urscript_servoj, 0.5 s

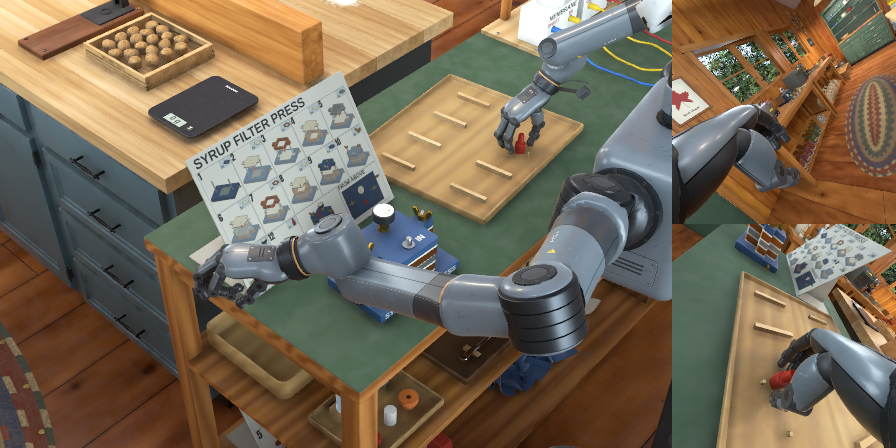R joints 68 97 -99 103 139 -33 -70, 486 -415 27, -1 -1 -100, 57 82 -1, 36, tips 17 21 123, 26 73 124, 6 73 124, -13 40 67. L joints 94 123 -119 125 12 -41 101, 547 507 269, 38 24 -89, -77 -45 -46, 40, tips 17 -18 124, 26 -75 125, 6 -75 124, -13 -40 66. Torso joints 710. Base. Camera -220 1238 1294, 46 -61 -65, -81 -58 -3
servoj([1.1905, 1.6937, -1.7222, 1.8017, 2.4265, -0.5710, -1.2290]) # right
rq_move(160) # right
set_thumb([0.017, 0.021, 0.123]) # right
set_index([0.026, 0.073, 0.124]) # right
set_middle([0.006, 0.073, 0.124]) # right
set_ring([-0.013, 0.040, 0.067]) # right
servoj([1.6419, 2.1496, -2.0845, 2.1822, 0.2125, -0.7229, 1.7542]) # left
rq_move(148) # left
set_thumb([0.017, -0.018, 0.124]) # left
set_index([0.026, -0.075, 0.125]) # left
set_middle([0.006, -0.075, 0.124]) # left
set_ring([-0.013, -0.040, 0.066]) # left
set_torso([0.710])
set_base([0.000, 0.000, 0.0000])

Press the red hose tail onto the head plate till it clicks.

servoj([1.1898, 1.6948, -1.7202, 1.8001, 2.4279, -0.5733, -1.2308]) # right
rq_move(182) # right
set_thumb([0.017, 0.025, 0.123]) # right
set_index([0.026, 0.067, 0.125]) # right
set_middle([0.006, 0.069, 0.124]) # right
set_ring([-0.013, 0.040, 0.066]) # right
set_base([0.000, 0.000, 0.0003])
